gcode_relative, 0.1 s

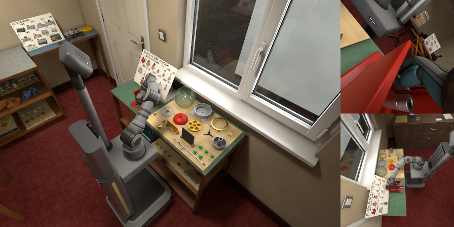R 350 315 851, 0 14 -99, -100 1 0, 6, tips 12 31 105, 19 49 105, 4 49 105. Base. Camera -236 -647 1920, 47 49 -74, 73 -69 0

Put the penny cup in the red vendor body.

G91 G1 X0.0 Y0.0 Z0.0 A0.0 B0.0 C0.0 S16.7
M100 (index) 0.0 -1.4 0.0
